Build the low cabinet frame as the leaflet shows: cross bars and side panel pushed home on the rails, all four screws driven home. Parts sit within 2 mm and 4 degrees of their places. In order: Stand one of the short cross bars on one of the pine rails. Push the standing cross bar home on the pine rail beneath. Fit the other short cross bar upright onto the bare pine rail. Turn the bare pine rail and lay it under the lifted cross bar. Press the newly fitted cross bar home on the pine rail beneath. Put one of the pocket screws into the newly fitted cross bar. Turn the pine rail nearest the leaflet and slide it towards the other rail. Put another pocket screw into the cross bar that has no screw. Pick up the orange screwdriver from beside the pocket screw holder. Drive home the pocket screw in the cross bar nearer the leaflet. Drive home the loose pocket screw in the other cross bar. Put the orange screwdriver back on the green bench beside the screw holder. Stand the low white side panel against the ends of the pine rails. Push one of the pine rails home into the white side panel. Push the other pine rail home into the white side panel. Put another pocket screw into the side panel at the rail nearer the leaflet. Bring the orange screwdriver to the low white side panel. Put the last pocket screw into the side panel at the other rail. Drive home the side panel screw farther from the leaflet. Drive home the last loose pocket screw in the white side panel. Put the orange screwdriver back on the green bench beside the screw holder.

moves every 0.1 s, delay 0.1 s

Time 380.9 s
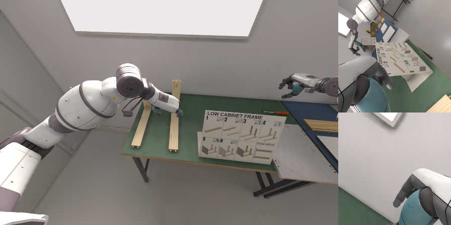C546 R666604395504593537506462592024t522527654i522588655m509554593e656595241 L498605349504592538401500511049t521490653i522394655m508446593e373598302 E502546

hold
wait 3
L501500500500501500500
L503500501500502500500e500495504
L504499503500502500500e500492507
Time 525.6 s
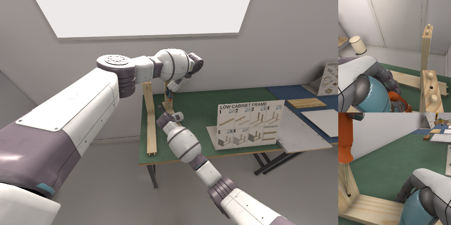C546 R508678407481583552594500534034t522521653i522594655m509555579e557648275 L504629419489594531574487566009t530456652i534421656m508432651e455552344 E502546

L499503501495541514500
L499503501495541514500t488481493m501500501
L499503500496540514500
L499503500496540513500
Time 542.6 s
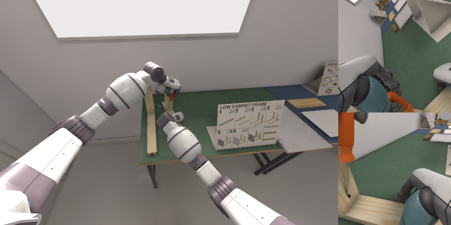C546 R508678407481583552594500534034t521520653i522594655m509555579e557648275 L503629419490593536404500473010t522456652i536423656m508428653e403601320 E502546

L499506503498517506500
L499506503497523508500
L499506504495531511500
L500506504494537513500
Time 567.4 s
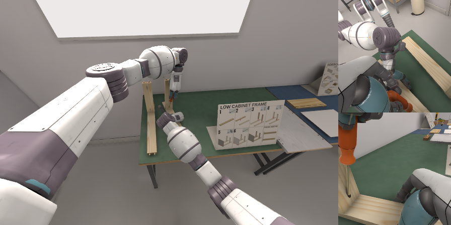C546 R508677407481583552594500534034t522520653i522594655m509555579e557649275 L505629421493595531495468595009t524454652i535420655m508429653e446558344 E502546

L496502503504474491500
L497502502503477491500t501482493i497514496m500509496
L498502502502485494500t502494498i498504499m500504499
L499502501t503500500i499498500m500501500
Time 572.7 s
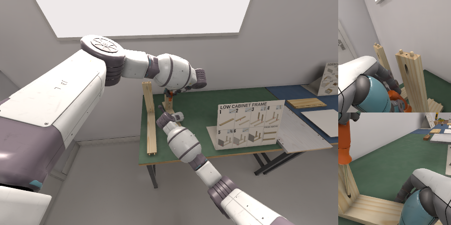C546 R508677407481583552594500534034t522520654i522594655m509555579e557649275 L504629419488594532598517486007t530453652i534420655m507432652e447540345 E502546

hold
L501505500502487496500
L503504499504473492500
L504502499504469491500t484478490
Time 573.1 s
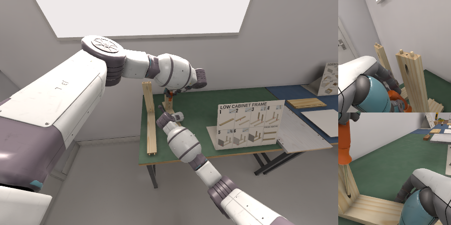C546 R508677407481583552594500534034t522520653i522594655m509555579e557649275 L504629419488594532598515491007t529453652i535420655m507432652e449541345 E502546

L503499500503474492500
L501494500502483495500t487478490i496519493m502509497
L501488497501490497500
L504483490502490497500t494479491e501486500
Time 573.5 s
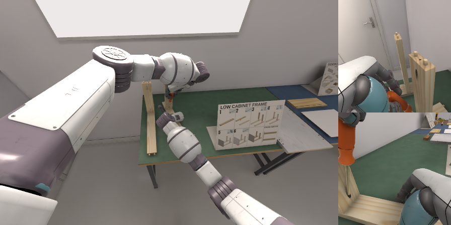C546 R508677407481583552594500534034t522520653i522594655m509555579e557649274 L505629418487594531596504528009t519454651i536423655m507426654e453547344 E502546

L506480483503484494500i495515494e501478500
R503501499500501500500 L509479476502475490500t498480492e498475499
R507501498500502500500 L508480474501468486500e489484500
R511502496500503499500 L504488480501464484500t501480492i495515494e483499501
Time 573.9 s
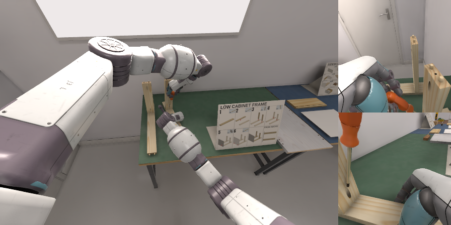C546 R508677407481583552594500534034t521520653i522594655m509555579e557648275 L507621412488594531588495548008t514453651i537425654m508425655e453539344 E502546

R514502495500505499500 L500495490502462485500e478509501
R517501495499506499500 L498498496503462485500t502479492e476511501
R518502495499506500500 L498500498503462485500t503479492i494515494
R520501495500506499500e507500497 L498497498504463485500
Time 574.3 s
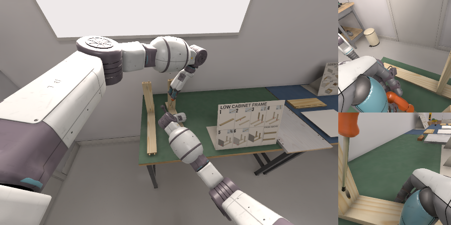C546 R514677405484583553596500528034t521520653i522594655m509555579e559649273 L509618406492595531551477583008t515454651i537425654m509425655e446540344 E502546

R519501494500506499500e507500497 L499498496503463485500t504479493i494516494
R520501494500506499500 L498498496503463484500
R519501495500506499500 L498498496503462484500t505479492m500514494
R516501496500506499500 L497499496503462484500e450518491
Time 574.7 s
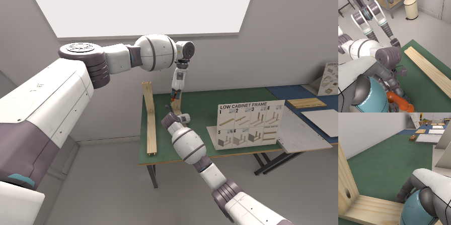C546 R522677404488583554598501521034t521520653i522594655m509555579e561650272 L508617406495594533498467594009t515454651i537424654m508425655e431544344 E502546

R513501497499505499500 L497498496503463484500
R508501498 L497499496503463484500t505478492i494518493
R505501499t501522496i503478495 L497498496503463483500
R502501499500501499500t500508499i501492499 L498499495502463483500t506478492
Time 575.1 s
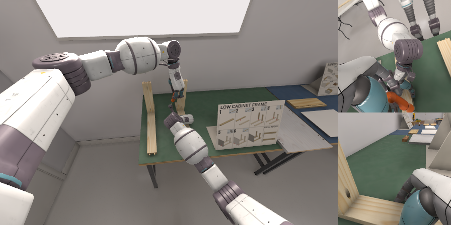C546 R527677402491584554599501515034t521520653i522594655m509555579e562650270 L508616404496593536445468577009t517454652i536424654m508426655e413549340 E502546

Rt500499500i500501500 L497499494502463484500
L498498494502463484500
Ri500501500 L498499494503463484500
Rt500499500 L499500495503464484500t505478491
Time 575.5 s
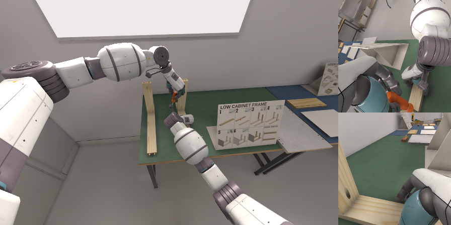C546 R528677402492584554599500514037t521518653i522596655m509555579e562650270 L507615402496593537409481537009t518455652i536423655m508427655e395552333 E502546

Rt500498500i500503500 L499500496502466485500e472515483
R500490500t500494500i500507500m500499504 L500500498502476489500e482519488
R499477500t500491500i500510500m500499508 Lt505477491i494520492
R490473500t500490500i500510500m500498509
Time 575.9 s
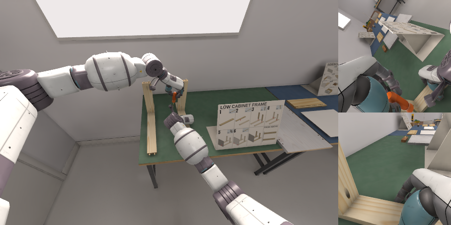C546 R528677402493584554599500514041t521516653i522599655m509555580e562650270 L506616401496593537400498493010t520455652i536423655m508427654e384557327 E502546

R478482497t500492500i500508500m500500508e488496507
R468494493t500496500m500500506e482498505
R466498493500501500500m500501504e478499504
R464501493e475499503
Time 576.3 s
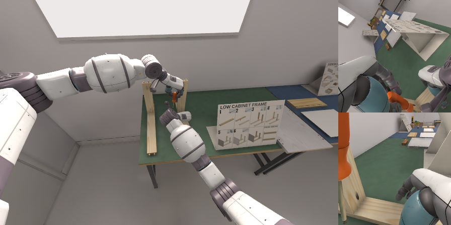C546 R521668401493584554599500514055t521506654i522610655m509554590e558649273 L506615401496592538400500491010t521455652i536422655m508428654e383557326 E502546

R466501493499501500500m500500501e476499504
R476499496m500500501
R489501498
hold
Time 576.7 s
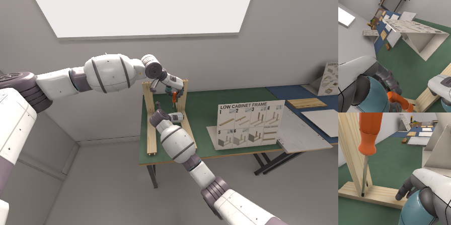C546 R508668398493584554599500513056t521505653i522610655m509554592e549649274 L506615401497592538400500492010t521455652i536422655m508428654e383557326 E502546

hold
Lt504477492
hold
hold
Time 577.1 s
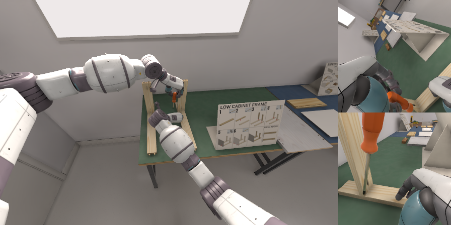C546 R507669398493584554599500513056t521505653i522610655m509554593e549649274 L506615401497592539400500492010t522455652i536422655m508428654e383557326 E502546

R500500499
L500501500
R501500499
hold
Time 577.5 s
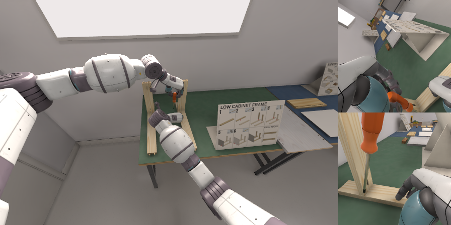C546 R507669398493584554599500513056t521505653i522610655m509554593e549649274 L506615401497592539400500492010t523456652i535422655m508429654e383558326 E502546

hold
hold
B500501500
B499504500
B498510500
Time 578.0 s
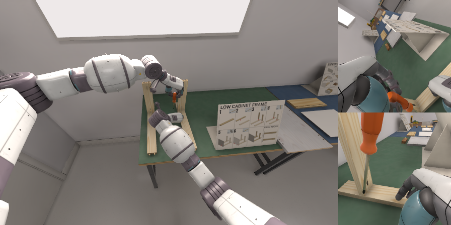C546 R507669398493584554599500513056t521505653i522610655m509554593e549649274 L506616401497592539400500492010t523456652i535421655m508429654e383558326 E502546

B497517500
B497524500
B496530500
B495534501
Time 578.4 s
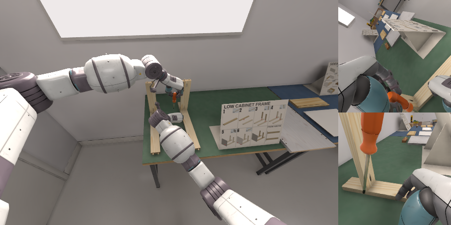C546 R507669398493584554599500513056t521505653i522610655m509554593e550649274 L506616401496592539400500492010t523456652i535421655m508429654e384558326 E502546

B495536501
B495537500
L500499500 B494537500
B494536500
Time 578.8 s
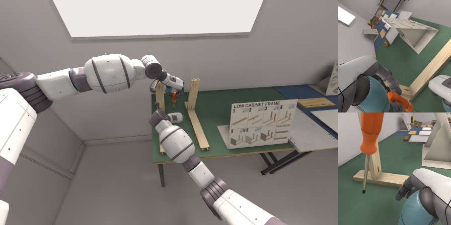C546 R507668398493584554599500513056t521505653i522610655m509554593e551649274 L506616401497592539400500492010t523456652i535421655m508429654e385558326 E502546

Lt501477491i495522491 B495535501
B496532500
B496527500
B496521500
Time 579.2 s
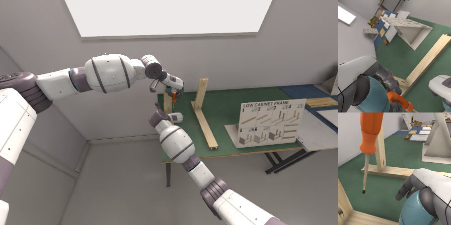C546 R508668398493584554599500513056t521505653i522610655m509554593e551649274 L506616401497592539400500492010t522456652i535422655m508429654e385558326 E502546

B497515500
B499509500
hold
hold
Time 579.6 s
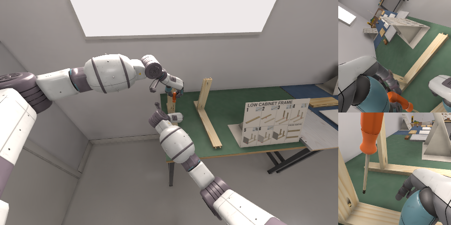C546 R508668398493584554599500513056t521505653i522610655m509554593e550649274 L506615401497592539400500492010t522456652i535422655m508429654e384558326 E502546

hold
hold
L499499499500499500500
hold
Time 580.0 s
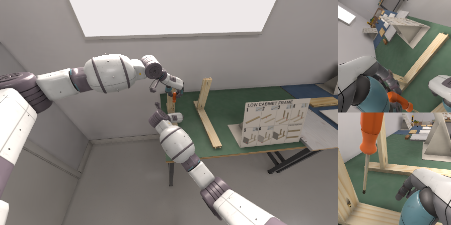C546 R507669398493584554599500513056t521505653i522610655m509554593e549649274 L506616401497592538400500492010t522456652i535422655m508429654e383558326 E502546

hold
hold
L501500500
hold
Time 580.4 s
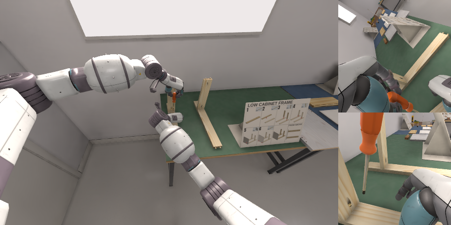C546 R507669398493584554599500513056t521505653i522610655m509554593e549649274 L506616401496592538400500491010t522456652i535422655m508429654e383558326 E502546

R500501500i500499500 L500500501
R497506502t500504500i500496500 L498503507500499501500
R495513505501501501500t500507500 L497507514500497502500
R495516506t500504500i500496500 L497511518501495502500
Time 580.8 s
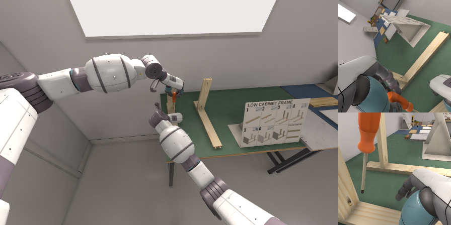C546 R507670398493584554599500513054t521507654i522608655m509554593e549649274 L506616403495592538401499490010t522456652i535422655m508429654e384558326 E502546

R498517504t500503500i500496500 L497513518501493500500
R499514501t500503500i500496500 L498512515501494499500
R499511500i500496500 L498510511
R499505500t500503500 L499505506501499499500
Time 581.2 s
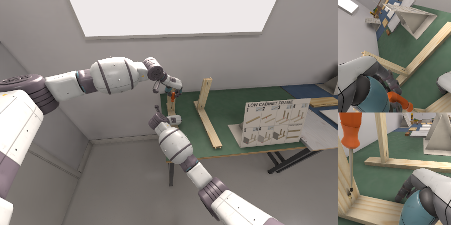C546 R506677400493584554599501512046t521512653i522603655m509554593e547649273 L505621409492592538402499482010t522456652i535422655m508429654e386560327 E502546

Rt500503500i500496500m500500499
Rt500499500i499500500m499500500
Rt500501500i500498500m499500500 L500500500
Rt501511499i501489499m500500498
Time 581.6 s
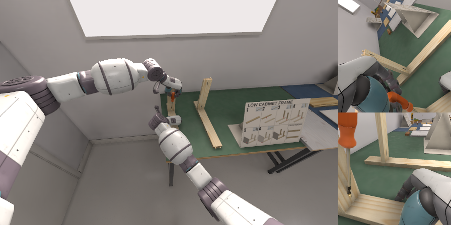C546 R506677400493583555599501512043t521514654i521600655m508554592e547649273 L504622411492592539402500482010t522456652i535422655m508429654e387561327 E502546

Rt501522497i502479497m501500496
Rt502529495i504471495
Ri503475495m500500496
Rt502529494i504470494m500500496 Lt501478492
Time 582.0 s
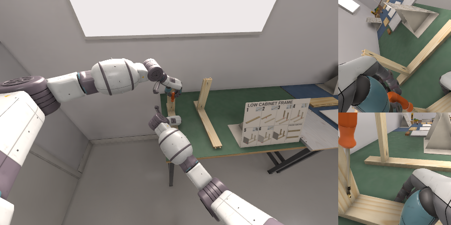C546 R506677400493583555599501512034t522521653i522595654m509554589e547649273 L504623411492592539402500482010t522456652i535422655m508429654e387561327 E502546

Rm500500496
Rm500500496
Rm500500496
hold
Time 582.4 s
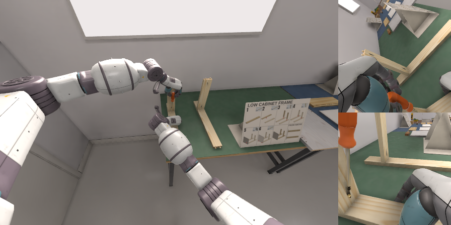C546 R506677400493583555599501512033t522521653i522595655m509555584e547649273 L504623411492592539402500482010t522456652i535422655m508429654e387561327 E502546

Rm500500496
hold
hold
Rm500501499
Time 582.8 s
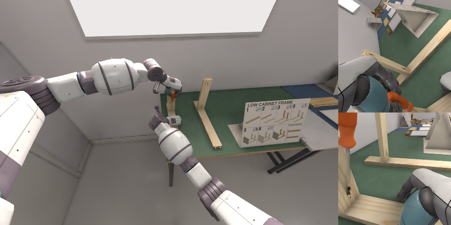C546 R506677400493583555599501512033t522521653i522595655m509555579e547649273 L504623411492592539402500482010t522456652i535422655m508429654e387561327 E502546

L500499500
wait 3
L499504501
L498507503499501499500
L498509503
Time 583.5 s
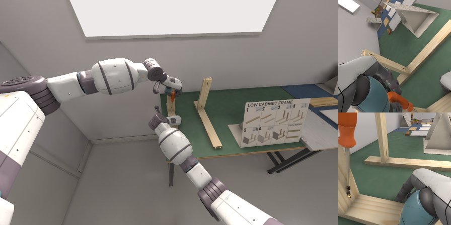C546 R506677400493583555599501512034t522521653i522595655m509556579e547649273 L504623411492592539402500482010t522456652i535422655m508429654e387562327 E502546

L499506503
L499504501
hold
hold
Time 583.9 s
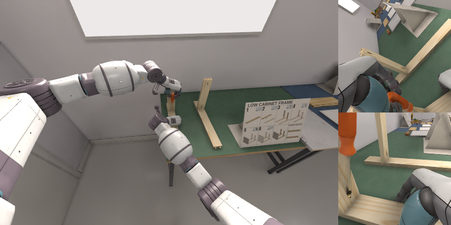C546 R506677400493583555599501512034t522521653i522595655m509556579e547649273 L504626412493592538402500482010t522456652i535422655m508429654e387563327 E502546

L500499500
Le500496501
hold
hold
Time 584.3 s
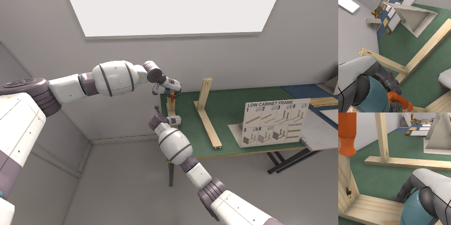C546 R506677400493583555599501512034t522521653i522595655m509556579e547649273 L504626412493592538402500482010t522456652i535422655m508429654e387563327 E502546

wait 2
L499501500
L499502501
L500503501
L500503501
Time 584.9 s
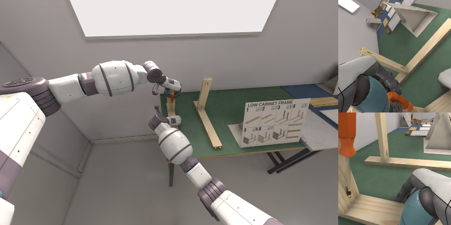C546 R506677400493583555599501512034t522521653i522595655m509556579e547649273 L503626412493592538402500482010t522456652i535422655m508429654e387563327 E502546

L500502501501501501500
L500503501500505502500
L500504501500511504500
L500504502499519507500
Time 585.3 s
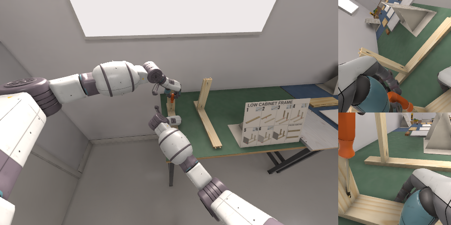C546 R506677400493583555599501512034t522521653i522595655m509556579e547649273 L504627412493592539401499485010t522456652i535422655m508429654e388563328 E502546

L500503502499525510500
L501503502498532512500
L501503502497537513500
L502503503497540514500
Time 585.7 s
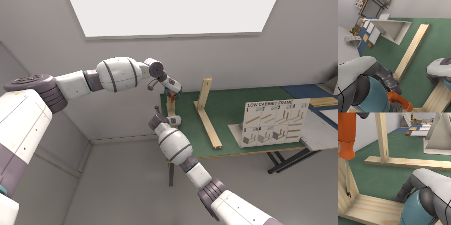C546 R506677400493583555599501512034t522521653i522595655m509556579e547649273 L504627413495591540402487517010t522456652i535422655m508429654e393561331 E502546

L502503502497541515500
L503503502498541516500
L503503501498541516500
L502504501497541516500
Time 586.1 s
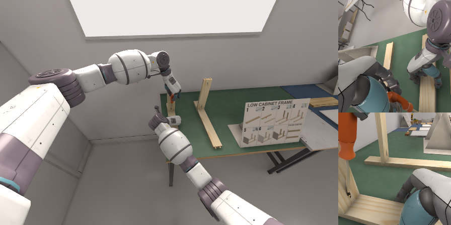C546 R506677400493583555599501512034t522521653i522595655m509556579e547649273 L504627413500592539431472566010t523456652i535422655m508429654e408559337 E502546

L501504501497541516500
L502504501498540516500
L502504501498538515500
L501503501499525511500
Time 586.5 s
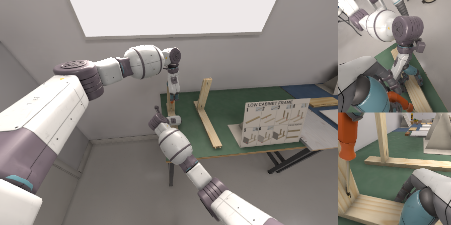C546 R506677400493583555599501512034t522521653i522595655m509556579e546649273 L505627413503593536484465592010t523456652i535422654m508429654e426554342 E502546

hold
Lt500478492
hold
hold
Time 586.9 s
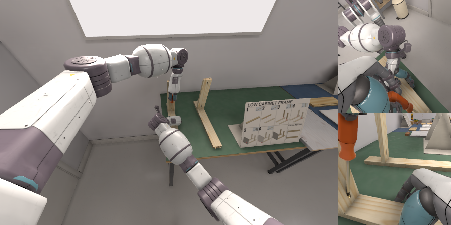C546 R506677400493583555599501512034t522521653i522594655m509556579e546649273 L505627412502594535507465594010t523456652i535422654m508429654e432552343 E502546

L500502502500492498500
L500501502500484495500
L498500501500481493500
L498500500500483494500t500484495i496517495m500507497
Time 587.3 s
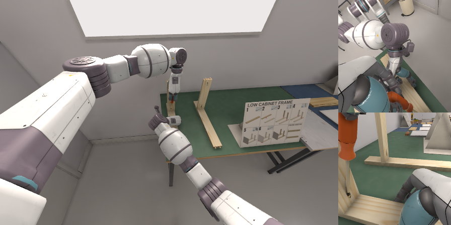C546 R505677400493583555599501512034t522521653i522594655m509556579e546649273 L505627413501594535497465594010t522456652i535422654m508429654e430553343 E502546

L499500500500489496500t500494499i498506499m500503499
L501500500t501500500i500499500m500499500
Lt501500500
Lt501501499i499499499m500499499
